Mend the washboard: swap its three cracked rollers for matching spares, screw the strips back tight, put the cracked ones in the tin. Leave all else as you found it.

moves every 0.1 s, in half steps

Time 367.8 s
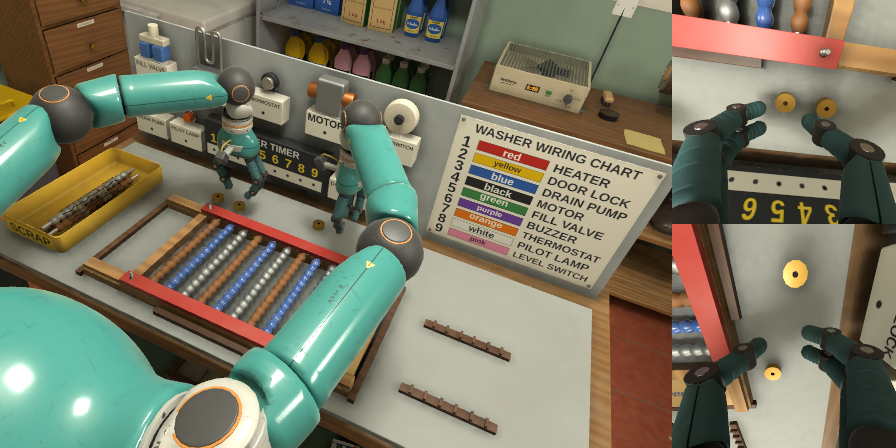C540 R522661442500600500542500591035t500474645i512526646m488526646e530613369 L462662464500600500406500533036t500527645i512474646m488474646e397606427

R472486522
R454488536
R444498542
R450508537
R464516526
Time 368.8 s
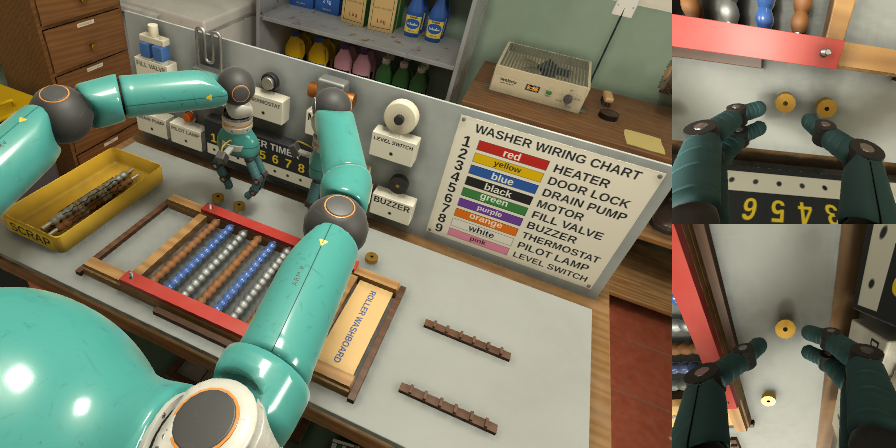C540 R509661453500600501542499591035t500474645i512526646m488526646e511612378 L462662464500600500406500533036t500527645i512474646m488474646e397606427

R500538500 L493534501
R501542501 L493540501
R501534501 L497536500
R500530500 L500534500
R501526499t500503500i500497500m500497500 L500530500t500497500i500503500m500503500
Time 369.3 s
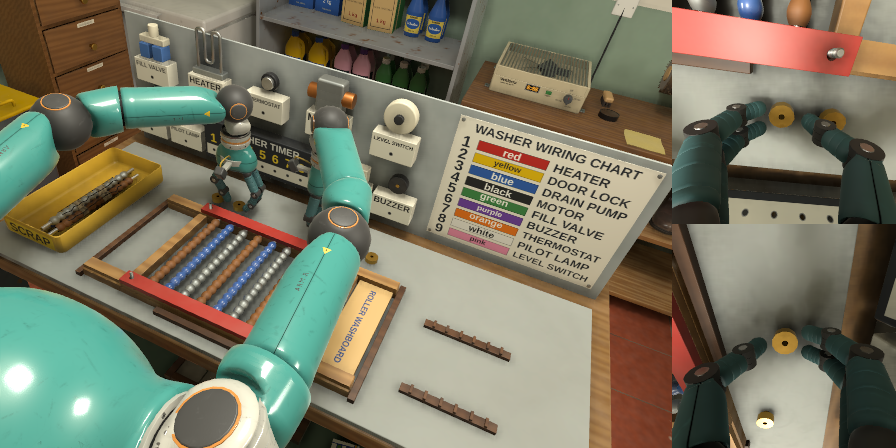C540 R509670453500600500542500591035t500474645i512526646m488526646e513617378 L461671464500600500406500533036t500527645i512474646m488474646e396610428

R501518499t500510500i500489500m500489500 L500518500t500490500i500511500m500511500
Rt500503500i500498500m500498500 L500508500t500498500i500502500m500502500
R500502500t500501500i500498500m500498500 Lt500499500i500501500m500501500
Rt500504500i500495500m500495500 Lt500497500i500504500m500505500
Rt500504500i500496500m500496500 Lt500496500i500504500m500504500
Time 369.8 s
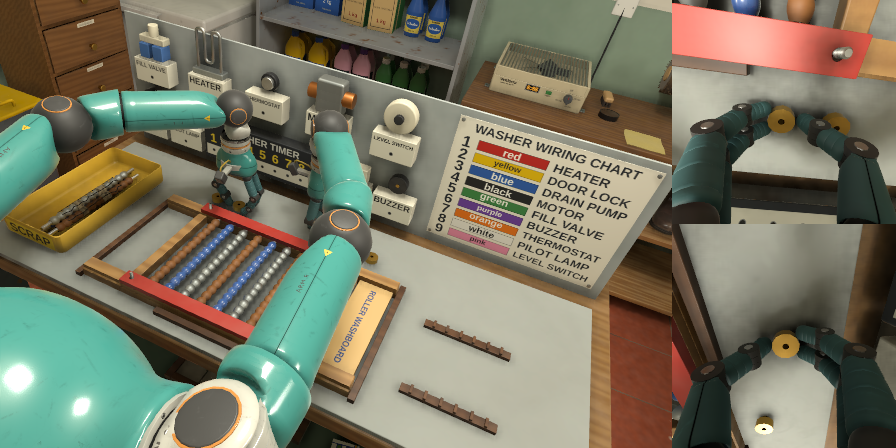C540 R509672453500600501542499591024t500479645i512520646m488521646e514619378 L461674464500600500406500533025t500522645i512479646m488479646e395611429

Rt500504500i500496500m500496500 Li500504500m500505500
Rt500501500i500499500m500499500 Lt500499500i500501500m500501500
Rt500505498i500496499m500495499 Lt500494498i500504498m500505498
R499500499t500510496i500492497m500491497 L500496500t500489496i500508497m500508497
R499482499t500513495i500489496m500489496 L500478500t500488496i500509497m500509497
R499458499 L500458500t500488496m500509497
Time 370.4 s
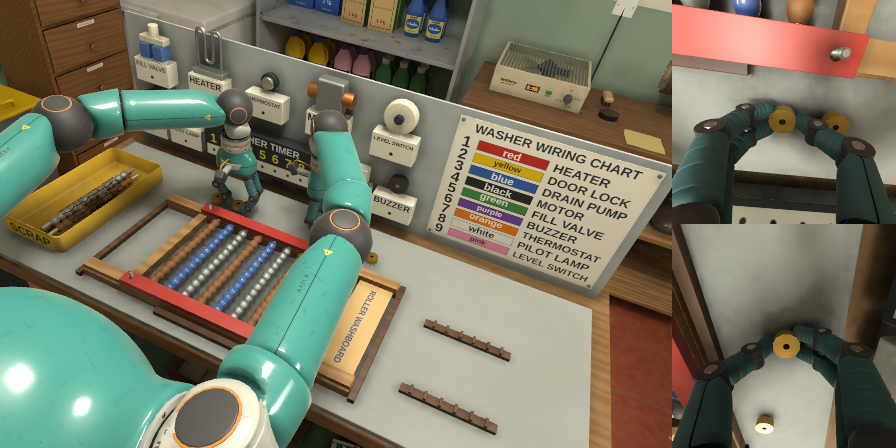C540 R509671453500600500542500591018t500482645i512517646m488519646e514618378 L461672464500600500406500533019t500519645i512483646m488482646e395610429

R502438496500494500500 L499442499500498500500m500510497
R506436489499488501500m500491497 L496440496500496500500
R517444474499482501500 L489444491500494500500i500509497
R527456455500478500500 L480452483500494500500
R539472433500474500500 L466466474500494500500
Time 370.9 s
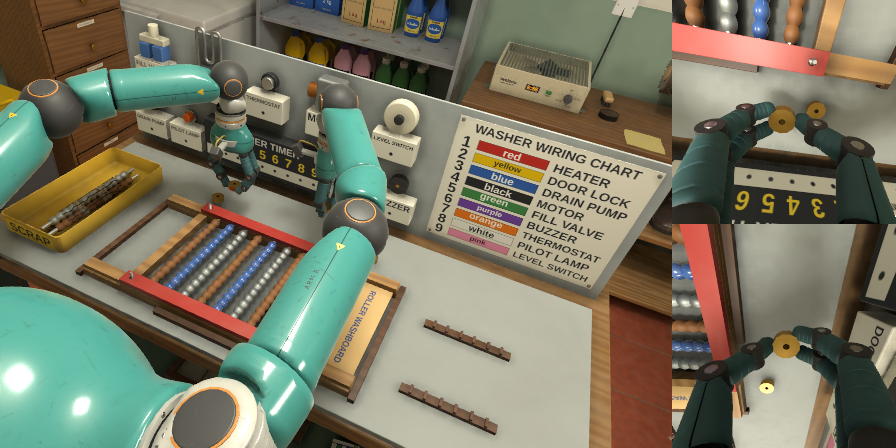C540 R512656447500600500530500595018t500483645i512517646m488519646e521611374 L459657462500600500404500530019t500518645i512483646m488483646e393603428

R547484415500470500500 L457484466500494500500
R555494400500464500500 L457506466499494501500
R560502393500462500500 L465518472499494501500
R551510409499468501500 L478516485
R536516436499476501500
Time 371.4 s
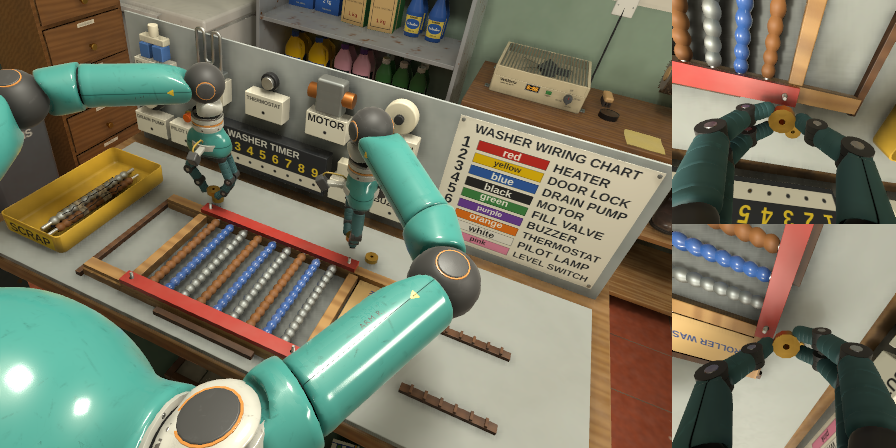C540 R526655422500600501501499600018t500483645i512517646m488519646e547611352 L450658455500600500403500525019t500518645i512483646m488483646e380602429

R517514468
R505506490499496501500
hold
hold
R486504499499512499500 L497504487500496500500
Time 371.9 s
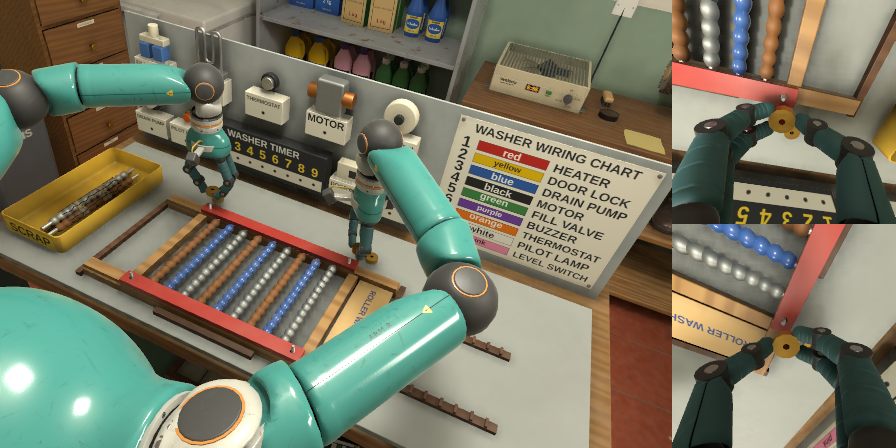C540 R528657418499600500495500600018t500483645i512517646m488519646e551612348 L449658455500600500403500525019t500518645i512483646m488483646e380602429

R473510497499520499500 L494510476500490500500
R476510497500516500500 L494510481
R492506500 L496508493
R500506500 L500506500
R501510501 L500508500
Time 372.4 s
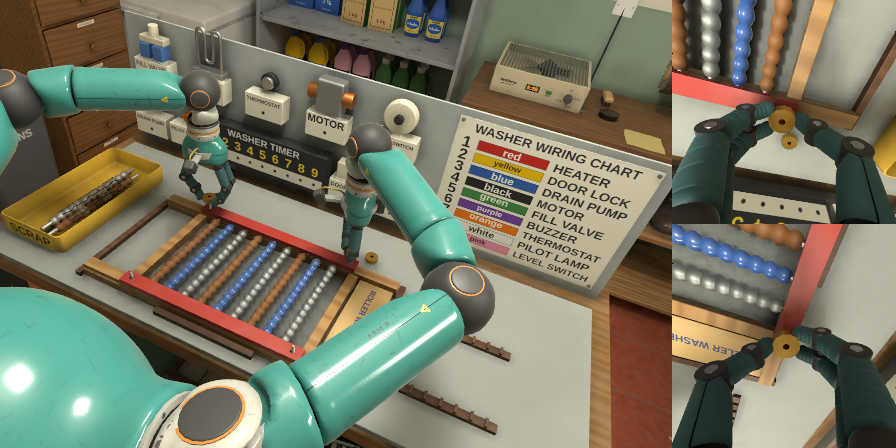C540 R524659417500600500505500600018t500483645i512517646m488519646e550613349 L448660451500600500402500521019t500518645i512483646m488483646e377602429

R500510500 L500510500
R500508500 L500510500
R500506500
R500504500
hold
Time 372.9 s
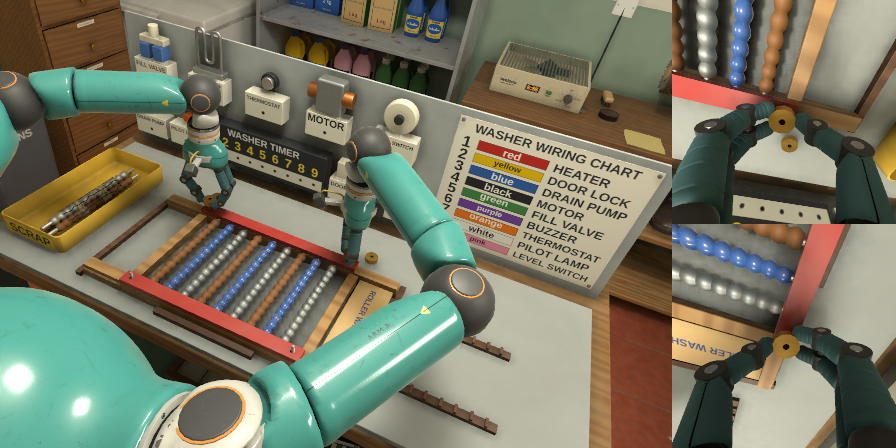C540 R524661417500600500505500600018t500483645i512517646m488518646e550614349 L448662451500600500402500521019t500518645i512483646m488483646e377603429

hold
R500506500 L500506500
R500512500500508500500 L500512500500508500500
R500510500500548500500 L500510500500550500500
R499502501501594499500 L500502500500594500500
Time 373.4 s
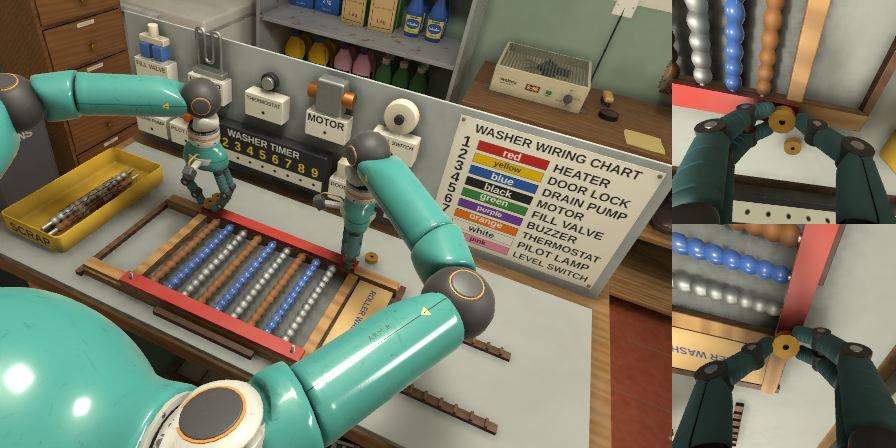C540 R524663417500600500519500598018t500482645i512516646m488518646e551615349 L448663451500600500406500535019t500519645i512483646m488483646e377604429

R499500501501616499500 L500500500500616500500
R500500503500620500500 L500500500501622501500e497502500
R500500503500620500500e499494501 L500500500501622501500
R500500503499620499500 L499500501501622501500
R501500504500620500500 L499500501500622500500t500488495i500507498
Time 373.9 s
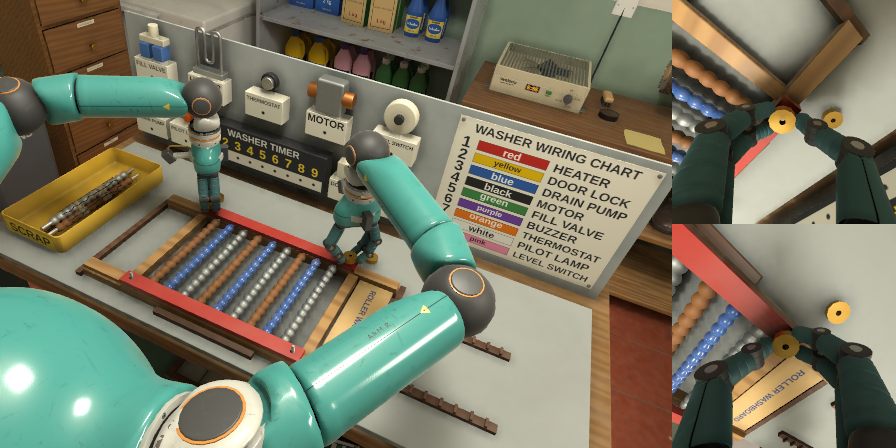C540 R524663418500600500596500529018t500482645i512516646m488518646e550614349 L449664452500600500488500599019t500519645i512483646m488483646e377606430

R501500504500622500500 L499500501501622501500
R503500503500622500500e500490497 L499500501501622501500
R503500503499620499500 L499500501501622501500
R503500503500620497500 L499500501501622501500
R503500503500622497500 L499500501501622501500
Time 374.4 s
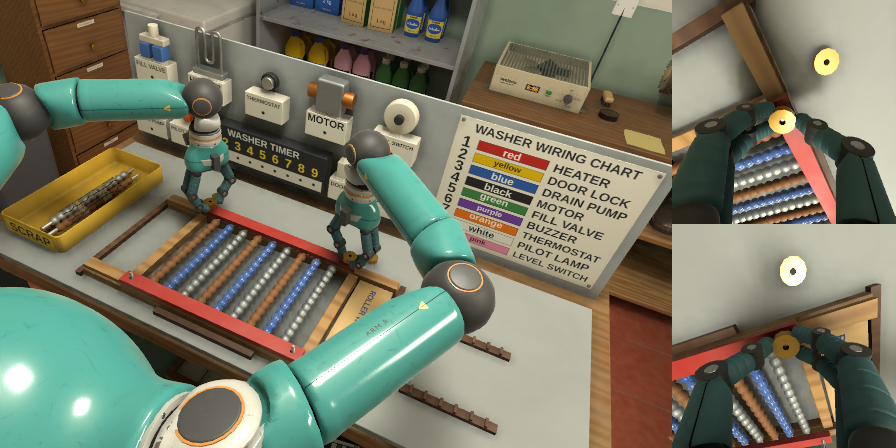C540 R524663418500600500577500436018t500482645i512516646m488518646e550612349 L449664451500600500577500563019t500519645i512483646m488483646e378609430

R504500502500622500500 L499500501500622500500
R503500500500620500500 L499500501500622500500e497500500
R503500500500620500500 L499500501503622500500
R503500500500620500500 L499500501503622500500
R503500500499620499500e499488499 L499500501500622500500
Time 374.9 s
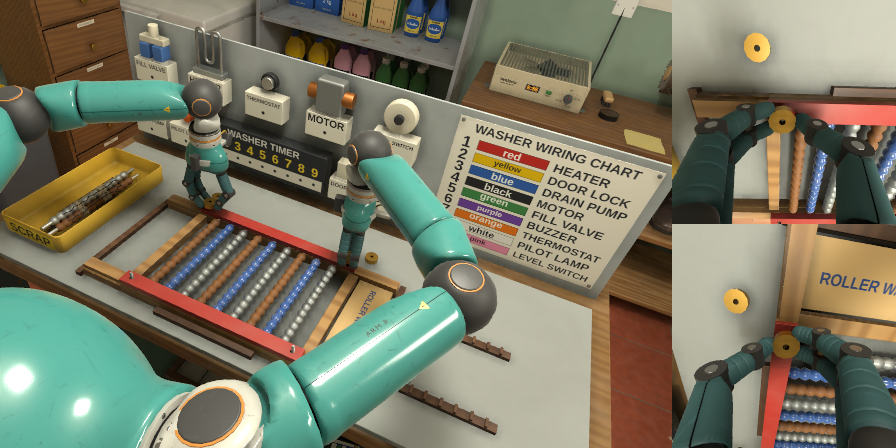C540 R525663418499600500466500406018t500483645i512516646m488518646e550612349 L449664451500600500585500448019t500519645i512483646m488483646e378610430

R501500499499622499500 L499500501501622501500
R501500499499622499500 L500500503503622500500
R501500499500620500500 L500500503500622500500
R500500497501620499500 L499500501500622500500
R499502499501622499500t500509497i500493498m500494499 L499500501501622501500t500490497i500505499m500507498
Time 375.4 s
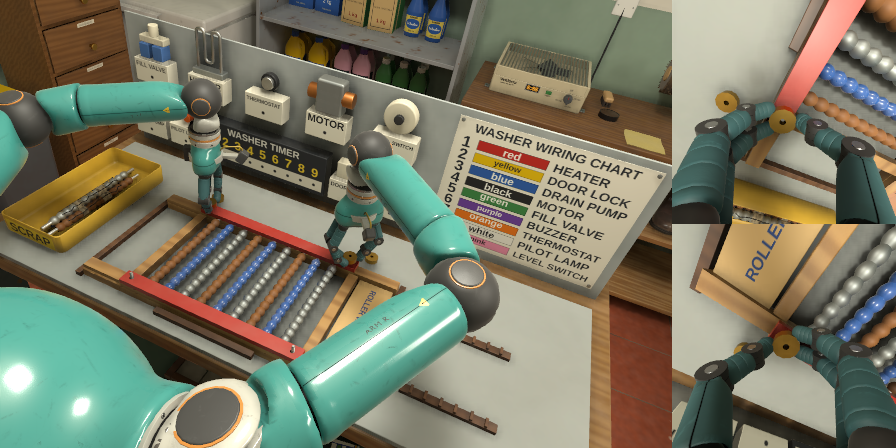C540 R525663418500600500401500488018t500483645i512516646m488518646e550610348 L449664451500600500490500400019t500519645i512483646m488483646e377612431

R499502499500622500500t500503499i500498499m500498499 L499500501503622500500t500497499i500502499m500502499e501502501
R499500499500604500500t500499500i500501500m500501500e497488503 L501500501500606500500t500501500i500499500m500499500
R499498501500522500500t500498500i500502500m500502500 L500498500500524500500t500502500i500498500m500498500
R500498503499432501500t500497500i500503500m500503500 L500496500500434500500t500503500i500497500m500497500
R501498504499388501500t500497500i500504500m500504500 L500498500499388499500t500503500i500496500m500496500
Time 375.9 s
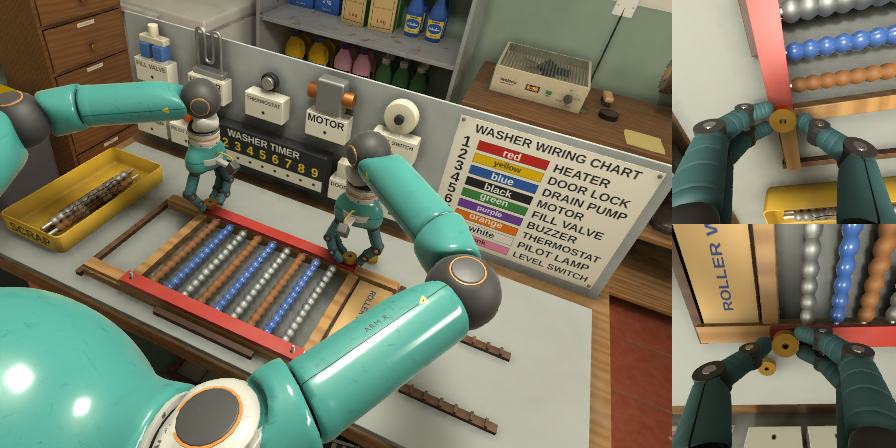C540 R525663418500600500404500529023t500479645i512519646m488521646e550609348 L449663451500600501450500413024t500522645i512481646m488481647e377612431

R500500503500380500500t500497500m500502500 L500500500499380499500i500496500m500496500
R500500500500378500500 L500500500499380499500e501486499
R500500500500378500500i500502500 L503498500499380499500t500501500i500498500m500498500
R500498503501378501500t500499500m500501500 L503498500499378499500t500501500
R499500501500378500500t500499500i500502500 L500502500497380500500
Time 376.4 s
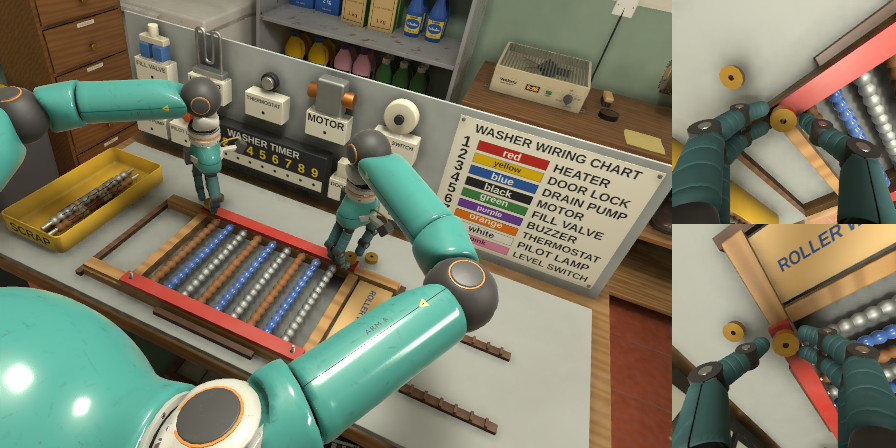C540 R525662418500600500432500427029t500476645i512522646m488523646e550611349 L449663451500600500555500417031t500524645i512477646m488477647e377610431

R500500500500378500500t500499500 L501500501500380500500
R497500500500378500500t500499500e500500500 L501500501500378500500
R497500500500380500500 L501500501500378500500
R499500499500380500500 L499498501499380499500
R500500500499378501500 L499498501499380499500
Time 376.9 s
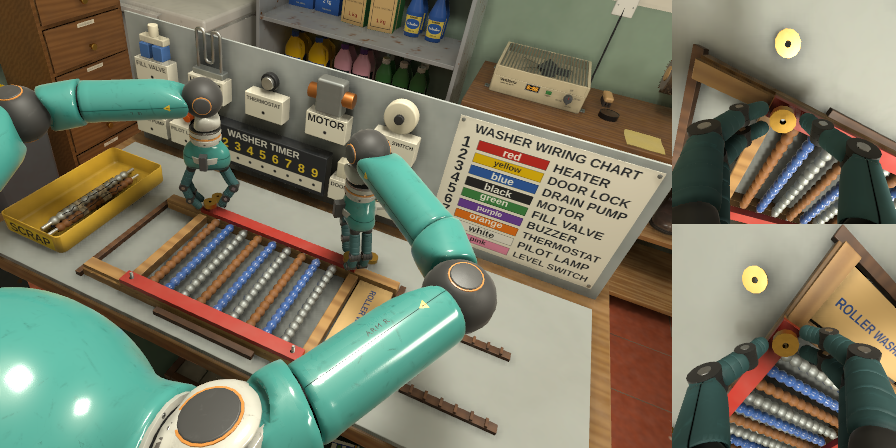C540 R524662418500600500535500406031t500475645i512524646m488524646e550612349 L449663451500600500599500512031t500525645i512476646m488476647e378609430

R500500500499378501500 L499500501499380499500e499490499
R499500499500378500500 L501500501500378500500
R499500499501378501500 L500500500500378500500
R501500499500378500500 L500500500499380499500
R500498500500378500500 L499500501499380499500e495488497
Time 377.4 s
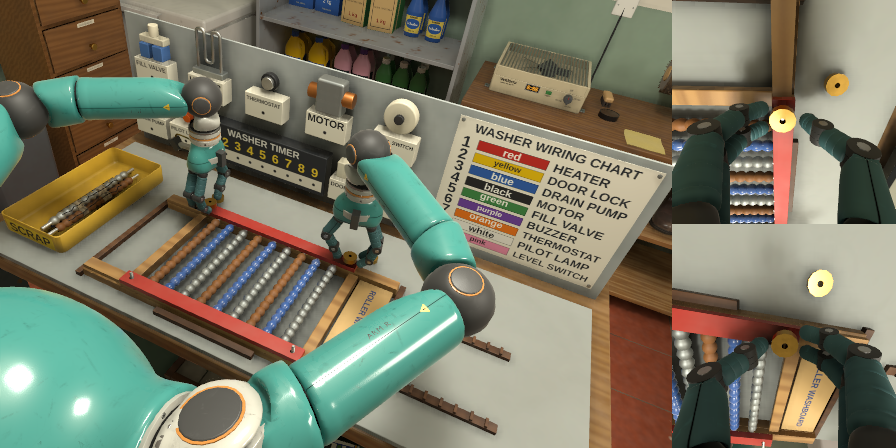C540 R524662418500600500600500491031t500475645i512524646m488524646e550614349 L449663452500600500533500594031t500525645i512476646m488476647e377607430

R499500499500378500500 L499500501499380499500
R500500497499380501500 L499500499499378499500
R501500499499380501500 L499500499497378500500
R501500501501378501500t500504500i500497500m500496500e501500499 L499498499497380500500t500496500i500504500m500504500
R503502500501378501500t500505500i500496500 L500502500500380500500t500495500i500505500m500505500
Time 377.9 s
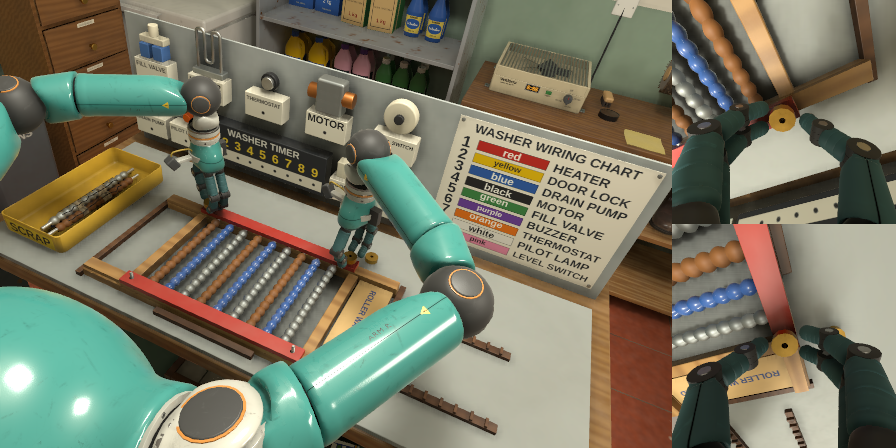C540 R524662418500600500552500586030t500476645i512523646m488523646e550615349 L449663452500600500430500572030t500524645i512477646m488477647e377605430

R501502499500386500500t500505500i500496500m500496500 L499504499500388500500m500505500e501488499
R500502500500428500500t500502500i500496500m500496500 L500502500500428500500t500495500i500505500m500505500
R500502500500474500500t500499500i500496500m500496500 Lt500498500i500502500m500502500
R500500500500496500500i500496500m500496500 L500500500500496500500t500496499i500503499m500503499
R500500500t500503499i500499500m500499500 Lt500492497i500506498m500506498
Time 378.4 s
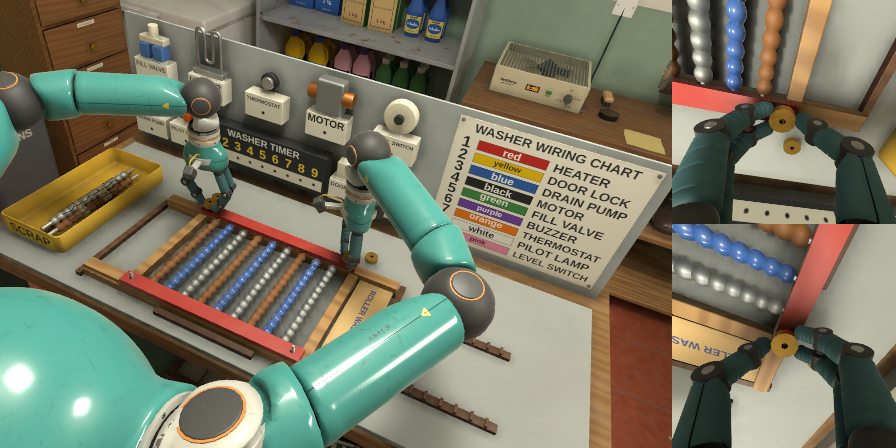C540 R524663418500600500500500600022t500478646i512518647m488517646e551615349 L448663451500600500403500525020t500519645i512482647m488482647e377603429

Rt500507498i500497499m500498499 Lt500490496i500508497m500507497
R500500500500508500500t500507498 L499500501500508500500t500493497i500506498m500505498
R500500500500550500500t500507498i500496498m500496498 L500500500500550500500t500492497i500507498m500506498
R499500501500594500500t500508498i500494498m500495498 L501500501500594500500
R499500501500616500500t500508497 L501500501500616500500
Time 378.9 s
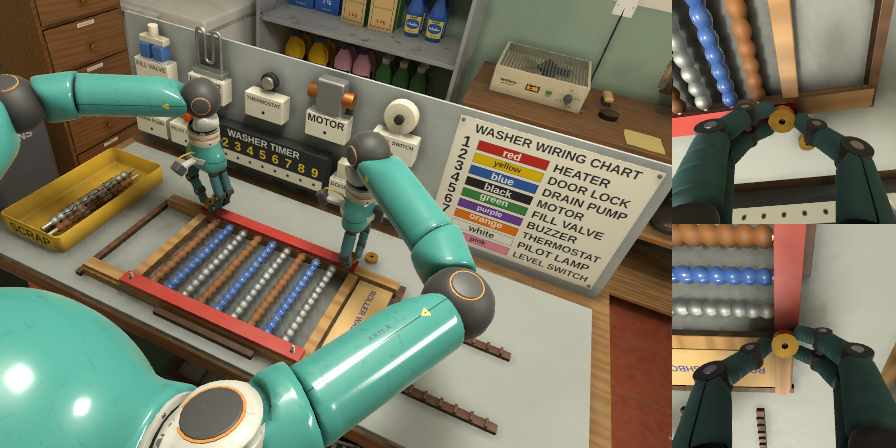C540 R524663418500600500544500590019t500481645i512518646m488516646e551615349 L448663452500600500425500566018t500518645i512482646m488483646e377604429

R499500501500622500500t500509497i500493498m500495499 L501500501500620500500
R499500501500622500500e499490501 L501500501501622501500
R500500503499622499500t500510497m500494498 L500500500503622500500
R500500503499622499500i500492498 L500500500501622501500e500502500
R500500503501622499500t500512496m500493498 L500500500501622501500
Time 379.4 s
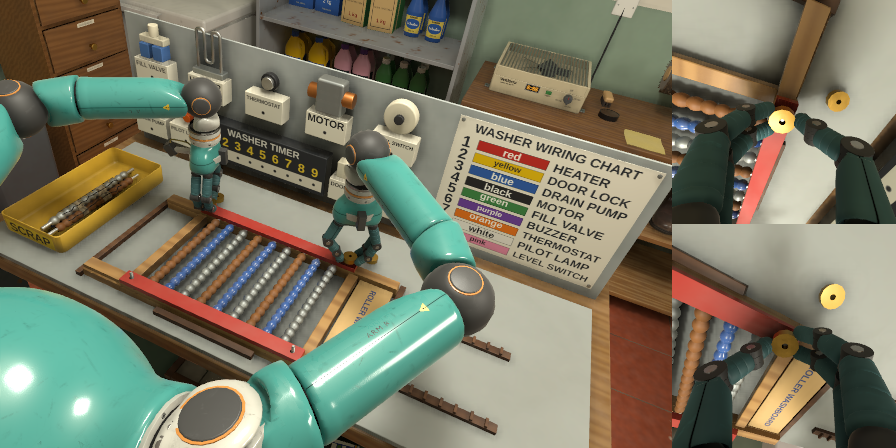C540 R524663418500600499600500500018t500481645i512518646m488516646e550613349 L449663452500600500526500597018t500518645i512483646m488483646e377607430

R500500503501622499500t500512495i500491497m500492497 L500500500501622501500t500491497i500507498m500507498
R501500501500622500500 L500500500500622500500t500492497i500506498m500506498
R503500503500622500500 L500500500500622500500t500491497i500507498m500506498
R503500503500622500500 L500500500501622501500t500490497m500507498
R501500501499622499500 L500500500501622501500t500488495i500508497m500508497e500502500
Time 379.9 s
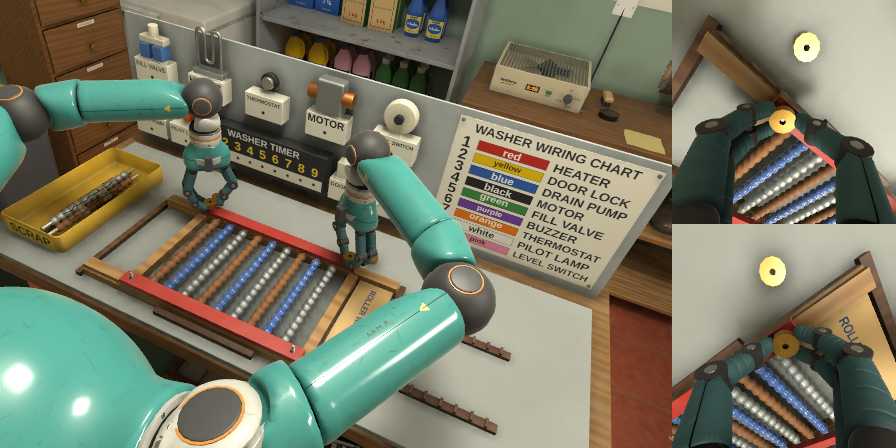C540 R524663418499600500543500410018t500482645i512518646m488516646e550613349 L449664451500600500598500519017t500518645i512483646m488484646e378609430

R501500501499622499500e499488499 L500500500501622501500i500509497
R503500500501622499500 L497500500500622500500t500492497i500506498m500505498
R503500500501622499500 L497500500500622500500t500490497i500507498m500506498
R503500500500622500500 L497500500501622499500t500489496m500507498
R501500499500622500500 L499500501503622500500t500487495i500508497m500508498
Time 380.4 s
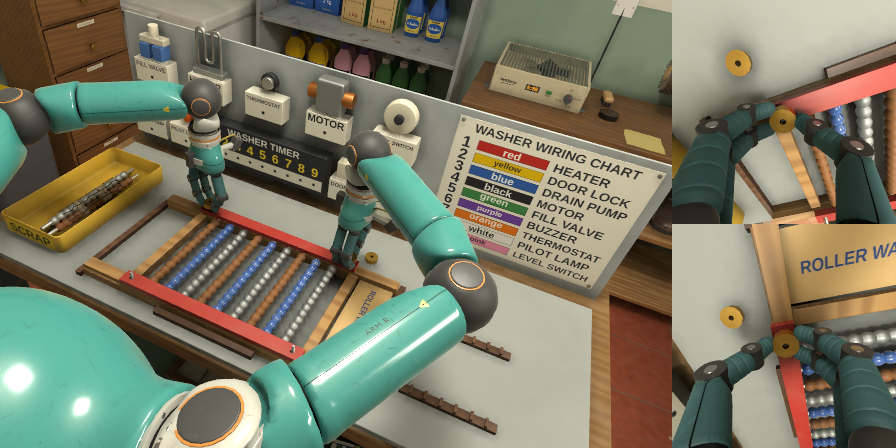C540 R525663418500600500438500422018t500482645i512518646m488516646e550611349 L449664451501600500560500420017t500518645i512483646m488484646e377611431

R501500499500622500500 L499500501501622501500
R501500499499620499500 L499500501501620501500
R500500500499620499500e499488499 L499500501501620501500e496496498
R500500500500622500500t500508497i500492497m500494498 L499500501501622501500t500490497i500506498m500506498
R500498500500622500500t500503499i500497499m500498499 L499500501500622500500t500497499i500502499m500502499
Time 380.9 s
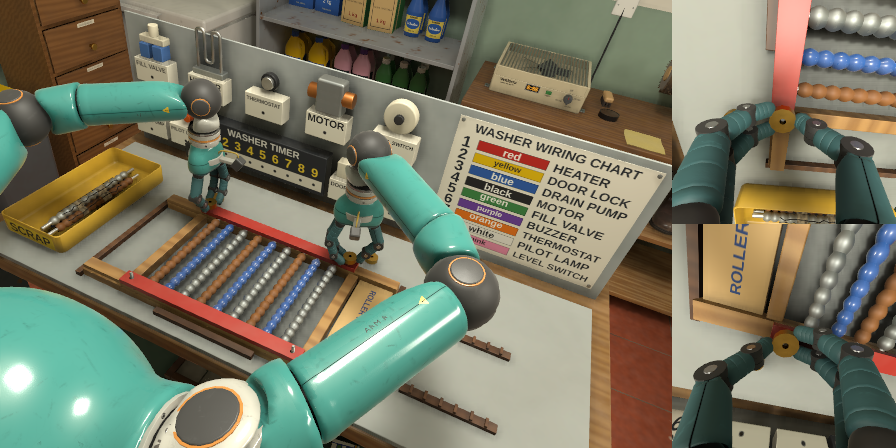C540 R525663418500600500402500521018t500482645i512518646m488516646e550609348 L449664451500600500455500411017t500518645i512483646m488484646e377611431

R500498500500606500500t500499500i500501500m500501500 L499500501500606500500t500501500i500499500m500499500
R500498500500524500500t500498500i500502500m500502500 L499498501500524500500t500502500i500498500m500498500
R500496500500434500500t500497500i500503500m500503500 L500496500500434500500t500503500i500497500m500497500
R500498500500388500500t500497500i500504500m500504500 L501496499500388500500t500504500i500496500m500496500
R499500501500378500500 L501498499499378499500t500505500i500496500m500494500
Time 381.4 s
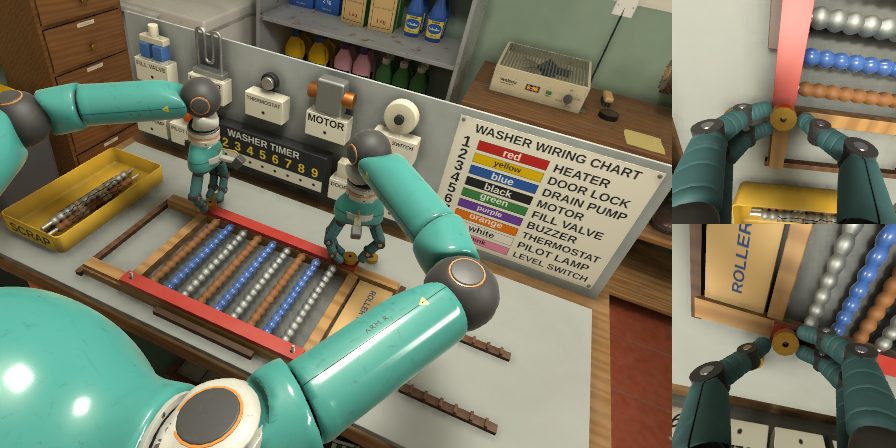C540 R525662418500600500400500497026t500478645i512522646m488520646e550610348 L449663451500600500478500403026t500523645i512479646m488480646e377612431

R499500501500378500500 L503500500499378499500
R500500503500378500500t500499500m500502500e500500500 L501500501499378499500t500501500i500498500e501490499
R500500500499378501500t500499500m500502500 L501500499500378500500
R500500500499380501500t500498500 L500498500500380500500
R499500501500378500500m500502500 L501502501499380499500
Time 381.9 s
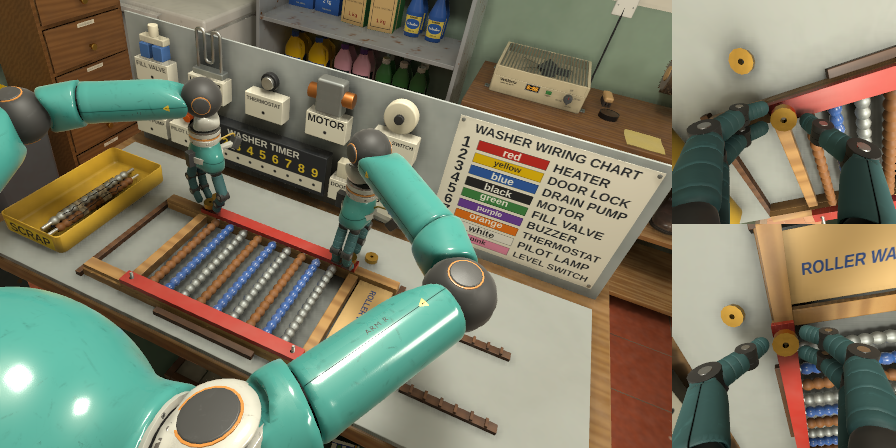C540 R525662418500600499459500409030t500476645i512523647m488523646e550611349 L449663451500600500578500437031t500525645i512476646m488476646e378610430

R499500501501378501500 L501500501499378499500
R497500500501378501500 L500500500499378499500
R499500499500378500500 L500500500500378500500e501490499
R499500499500378500500 L500500503500378500500
R500500500500380500500e500500500 L500498503499378499500
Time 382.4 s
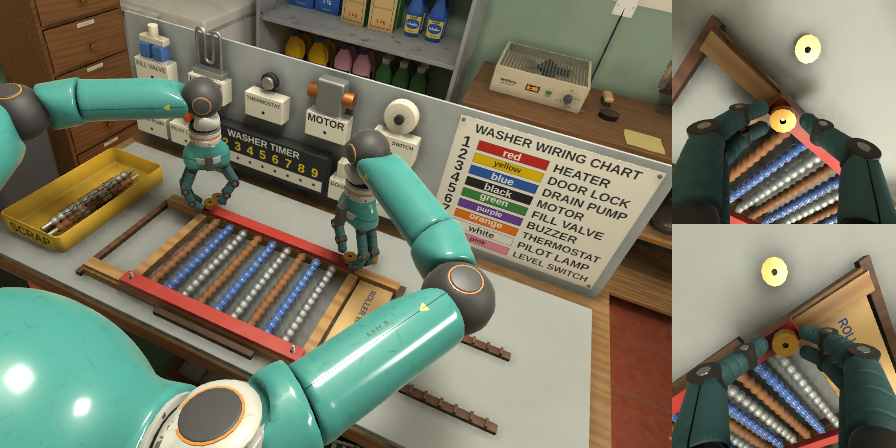C540 R524662418500600500564500424032t500475645i512523647m488524646e550613349 L449663452500600500591500542031t500525645i512476646m488476646e378609430

R500500500500378500500 L499500501499378499500
R499500499500378500500 L500500500499380499500
R500502497499378501500 L500502500499378499500
R500500500499380501500 L499500501500378500500e500484497
R500500500501380501500 L497500500499378501500
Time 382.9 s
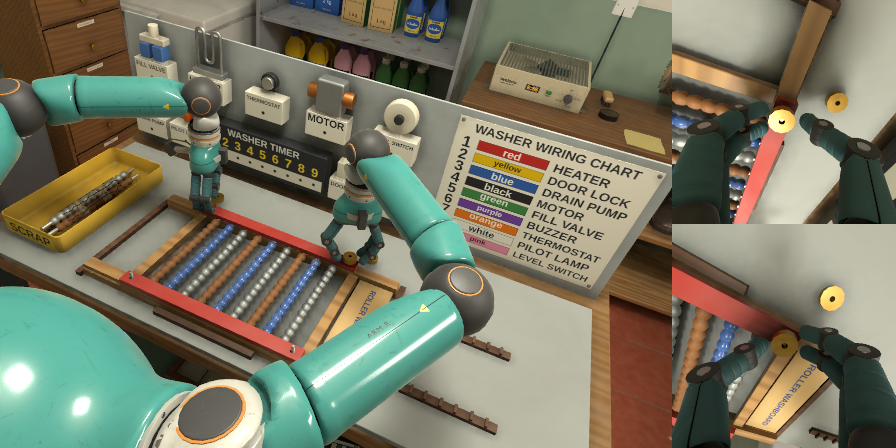C540 R524662418500600500597500524032t500475645i512523647m488524646e550614349 L449663452500600501502499600031t500525645i512476646m488476646e377606430

R500500497501378501500 L499498499499380499500
R501500499500378500500 L500500500499380499500
R500500500500378500500t500504500i500496500m500497500 L500500500499378499500t500496500i500504500m500504500
R501502499500378500500i500495500m500491500e501500499 L499502499499378499500t500495500i500505500m500505500
R501502499500386500500t500504500i500495500m500495501 L499502499500386500500t500495500
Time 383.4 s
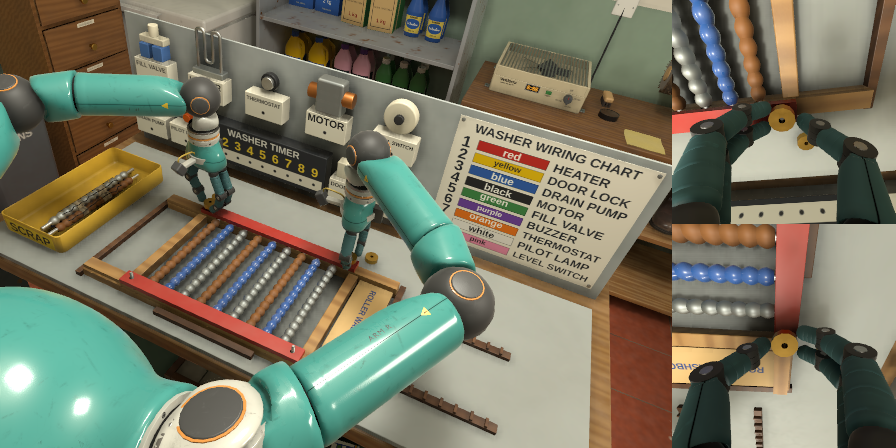C540 R524663418500600500521500598025t500478645i512520647m488519646e550615349 L448663452500600500411500546024t500521645i512480646m488480646e377604429

R501502499500428500500t500504500i500495500m500496500 L499502499500428500500t500495500i500505500m500505500
R500500500t500504500i500496500m500501500 L500500500500474500500t500496500i500505500m500505500
R500500500500496500500t500502499i500499499m500498499 Lt500496498i500502499m500503499
Rt500506498i500495498m500494498 Lt500491497i500505498m500506498
Rt500511496i500492497m500490497 L500502500500500500500t500487494i500509496m500509496
Rt500512496i500491497m500490497 Lt500488495
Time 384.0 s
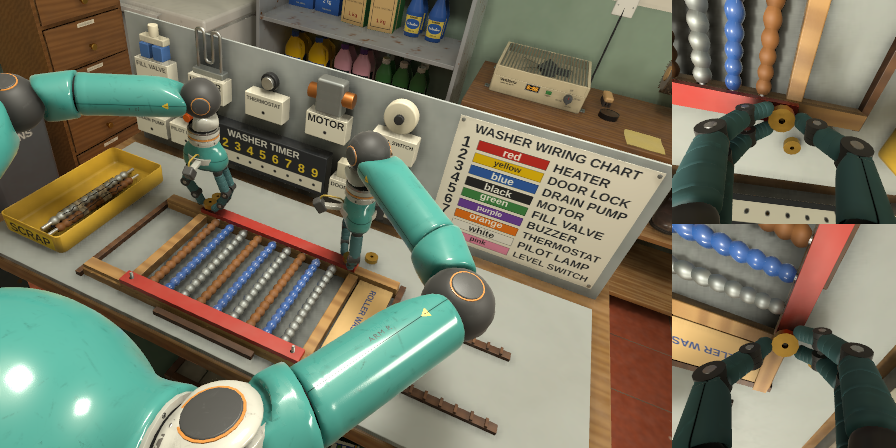C540 R524663418500600500500500600020t500481645i512517646m488517646e551615349 L448663451500600500403500526019t500518645i512482646m488482646e377604429

R500500500500508500500i500491497m500490497 L500500500500508500500t500487495i500509497m500510497
R500500500500550500500t500512495i500491497 L500500500500550500500
R499500501500594500500 L501500501500594500500e504502502
R499500501500616500500 L501500501500616500500
R499500501500620500500 L501500501501620501500
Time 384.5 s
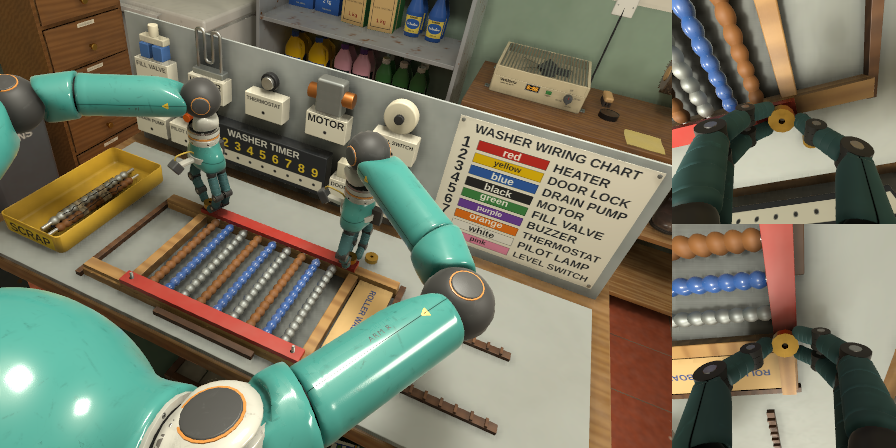C540 R524663418500600500554500584018t500481645i512516646m488517646e551615349 L448664452500600500433500574019t500518645i512482646m488482646e377605429

R500500503500622500500e497488503 L501500499501622501500
R500500503500622500500 L501500499501622501500
R500500503500622500500 L500500500501622501500
R500500503500622500500 L500500500501622501500
R500500503499622499500 L500500500501622501500
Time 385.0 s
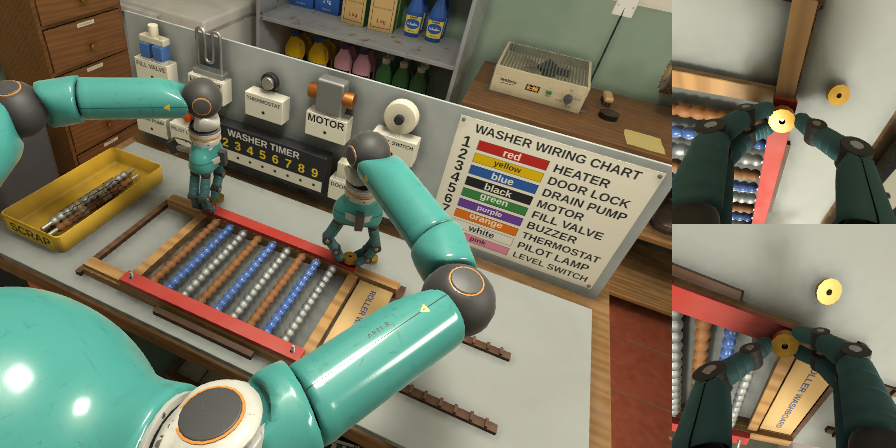C540 R524663418500600500599500488018t500481645i512516646m488517646e550613349 L449664452500600500537500593019t500518645i512483646m488482646e378607430

R500500503499622499500 L500500500500622500500
R501500501501622499500 L499500499500622500500e497500500
R501500501501622499500 L499500499501620501500
R501500501500622500500 L499500499503622500500
R501500501500622500500 L497500500501622501500
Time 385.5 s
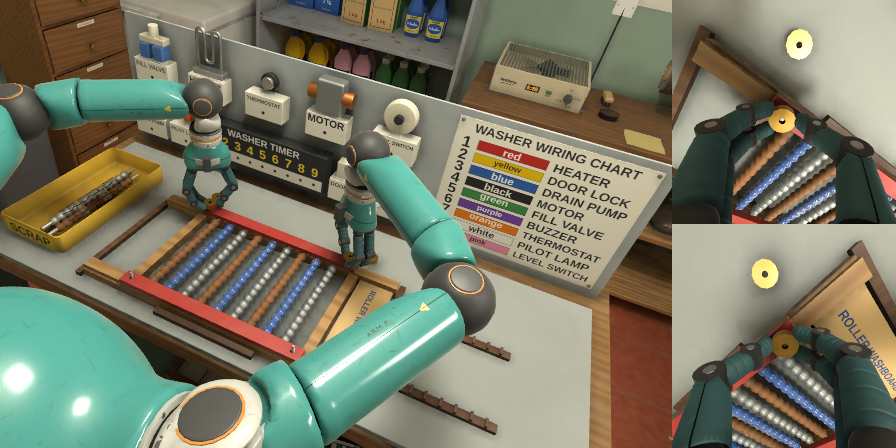C540 R524663418500600500533500406018t500481645i512516646m488517646e550613349 L449664451500600500600500508019t500518645i512483646m488482646e378609430

R501500501500622500500e499488501 L499500501501622501500
R501500501499622499500 L499500501501622501500
R503498500499622499500 L497500500500622500500
R503498500501622499500 L499500501500622500500
R501500499501620499500 L499500501500620500500
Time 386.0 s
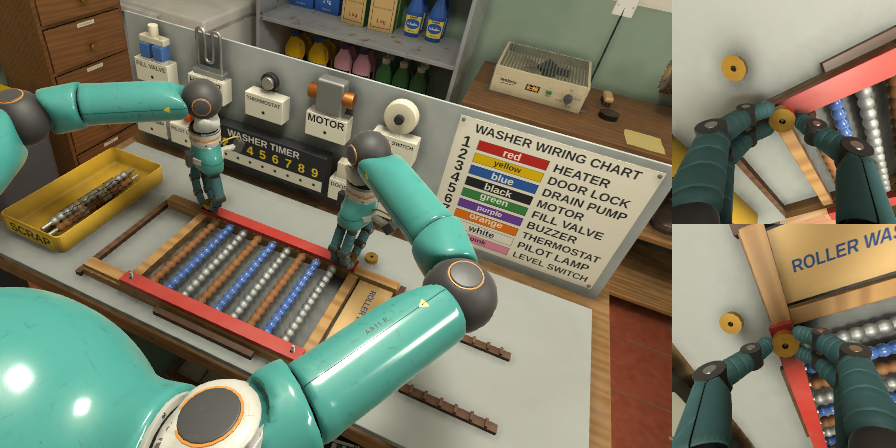C540 R525663418500600500430500429018t500481645i512516646m488517646e550611349 L449664451500600500550500414018t500518645i512483646m488483646e378611431

R501500499500620500500 L499500501503620500500e497498500
R500500500500622500500 L499500501503622500500
R500500500499622499500t500509497i500494498m500492498 L497500503500622500500t500490497i500506499m500507498
R500498500499622499500t500503499i500498499m500497499e497486500 L498500504500622500500t500497499i500502499m500502499
R500498500500606500500t500499500i500501500m500501500 L500500503501606501500t500501500i500499500m500499500
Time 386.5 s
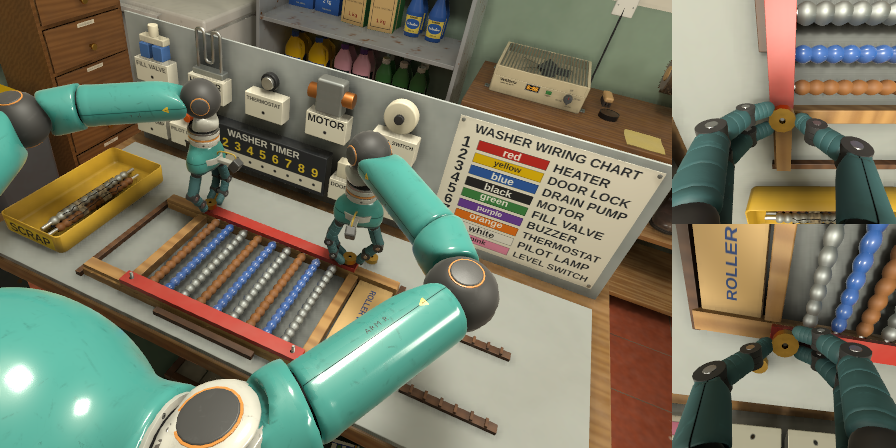C540 R525663418500600500405500531019t500481645i512516646m488517646e550609348 L448664451500600500445500417019t500519646i512483646m488483646e377612431

R500498500500526500500t500498500i500502500m500502500 L500498500501524501500t500502500i500498500m500498500
R501498501500438500500t500497500i500503500m500504500 L500496500500438500500t500503500i500497500m500496500
R501498501500392500500t500497500i500503500m500504500 L501496499499394499500t500503500i500496500m500496500
R500498500500384500500t500497500i500503500 L501500499499384499500t500503500m500496500
R500500500500384500500t500499500 L503500500499384499500e501488499
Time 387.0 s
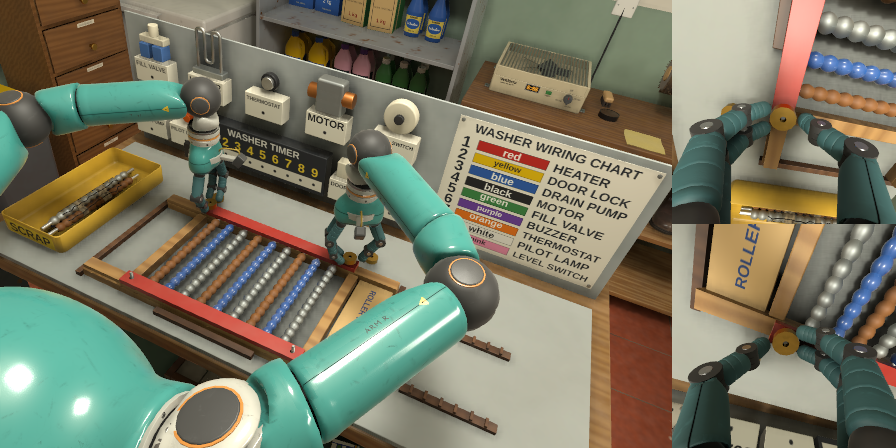C540 R525662418500600500401500489027t500477645i512521646m488522646e550610348 L449663451500600500486500401028t500523646i512478646m488478646e377612431

R499500501500384500500i500502500m500502500 L501500501500384500500i500498500
R499500501499384501500i500502500 L501498501500384500500t500501500m500499500
R499500501499384501500t500499500 L500500500499382499500
R499500501500384500500 L500500500499384499500
R499500501501382501500i500501500e500498500 L501500501500384500500
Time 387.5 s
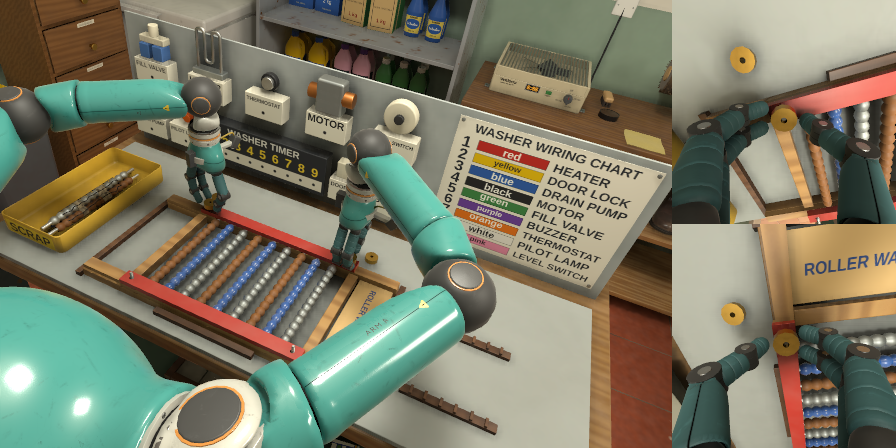C540 R525662418500600500462500408030t500476645i512523646m488523647e550612349 L449663451500600500580500440031t500525646i512476646m488476647e377610430

R499502499501382501500 L501500501500384500500
R499500499500384500500 L500500500499384499500
R499500499500384500500 L500500500499384499500
R499500501500384500500 L500500503500384500500e500486497
R500500500500384500500 L500500503500384500500
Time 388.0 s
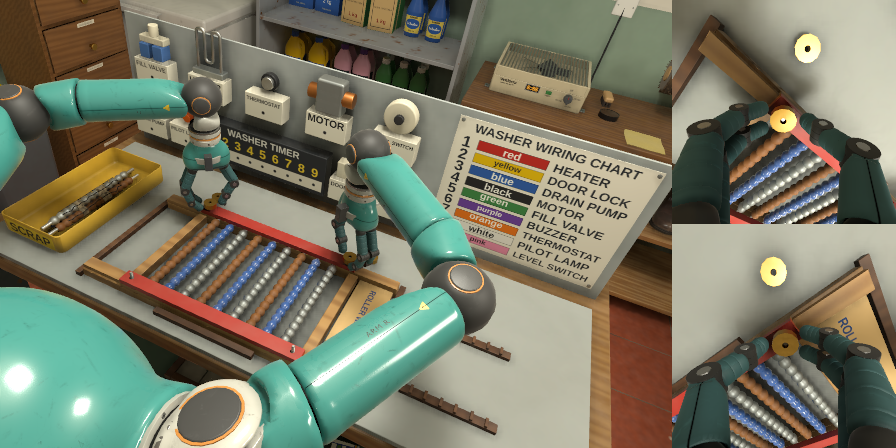C540 R524662418500600500563500422031t500475645i512524646m488523647e550613349 L449663452500600500591500541032t500525646i512476646m488476647e378608430

R499500499500384500500 L500500500499382499500
R500502497499384501500 L499500499499382499500
R500500500499384501500 L499500501500384500500
R500498500501384501500 L499500501500384500500
R500500497501384501500 L500500500499384499500
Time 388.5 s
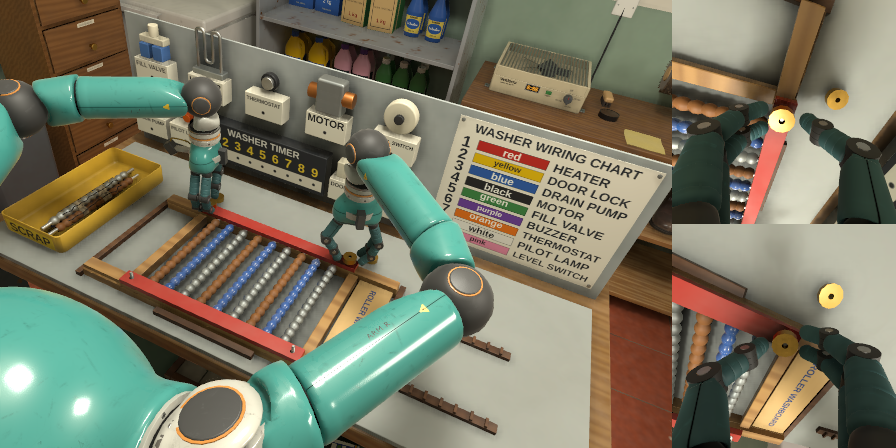C540 R524662418500600500598500518031t500475645i512524646m488523647e550614349 L449663452500600501508499600032t500525646i512476646m488476647e377607430

R501500499500384500500 L499500499499384499500e497486497
R501500499500384500500 L499500499499384499500
R500500500500382500500 L499498499499384499500
R501502499500382500500t500503500i500496500m500496500 L499502499497384500500t500495500i500504500m500504500
R501502499500384500500t500504500i500495500m500495500e501498499 L500502500499384499500t500494500i500505500m500505500
